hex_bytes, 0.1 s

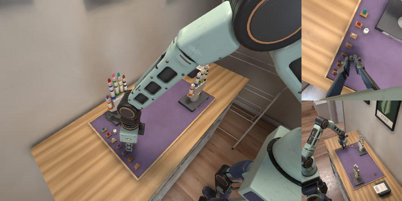R -90 618 287, -12 99 1, 6 0 100, 14. Base. Camera 658, 0 75 66, 100 0 0

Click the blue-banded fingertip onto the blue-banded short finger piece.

7EE81B7967F6800856FFF800800800
